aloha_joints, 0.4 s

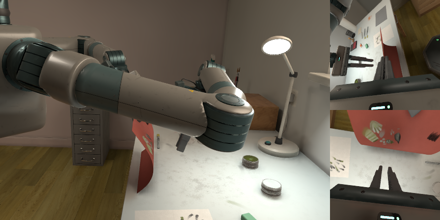R joints 66 67 -62 115 102 -98 92, 459 -358 115, -22 22 -95, 71 71 0, 20. L joints 90 12 -93 120 84 -39 145, 379 -223 191, -18 -72 -67, -62 61 -49, 2. Torso joints 648. Camera -227 -903 494, 71 65 -28, 68 -73 5
[1.579, 0.203, -1.629, 2.090, 1.467, -0.684, 2.530, 0.01, 1.147, 1.177, -1.090, 2.002, 1.775, -1.706, 1.609, 0.16, 0.648]

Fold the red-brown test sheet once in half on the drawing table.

[1.338, 0.287, -1.629, 2.244, 0.811, -0.650, 2.652, 0.00, 1.151, 1.176, -1.088, 2.002, 1.779, -1.710, 1.611, 0.16, 0.646]
